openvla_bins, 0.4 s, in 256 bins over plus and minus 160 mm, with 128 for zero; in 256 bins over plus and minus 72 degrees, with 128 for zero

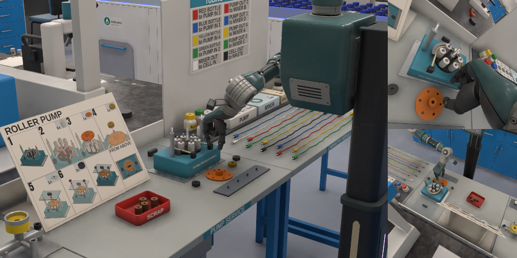R 66 47 1853, 2 94 34, -63 -26 74, 21, tips 15 22 124, 15 73 125, 6 43 74, -10 40 66, -21 39 59. Base. Camera 768, 0 -94 -33

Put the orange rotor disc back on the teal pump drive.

137 166 130 128 110 122 56 128 128 128 128 128 128 128 128 128 128 128 128 128 128 128 128 128 128
